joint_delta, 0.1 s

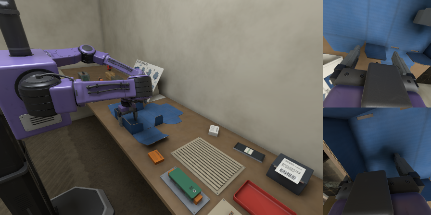R joints 89 16 67 94 -71 -78 12, 450 -8 13, 3 0 -100, 100 -3 3, 94. L joints 97 14 59 64 -47 -80 -25, 597 91 62, 0 0 -100, -100 3 0, 94. Torso joints 754. Base. Camera 50 -768 563, 59 66 -46, 76 -65 5

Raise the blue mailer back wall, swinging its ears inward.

R486494501475509501479501 L496504492516488519504500 B500500500
